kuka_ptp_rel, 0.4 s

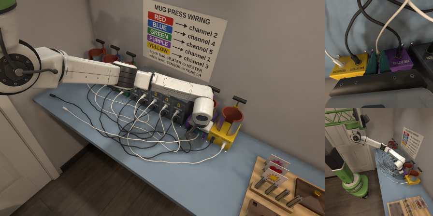R joints -3 59 85 69 -40 -76 -70, 830 -327 48, 34 0 -94, 0 100 0, 11. Torso joints 527. Base. Camera 228 -443 736, 63 36 -69, 55 -83 8

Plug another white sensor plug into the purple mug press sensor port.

PTP_REL {A1 -0.03, A2 0.02, A3 0.02, A4 0.17, A5 0.03, A6 -0.09, A7 -0.12}
GRIP(26.9)
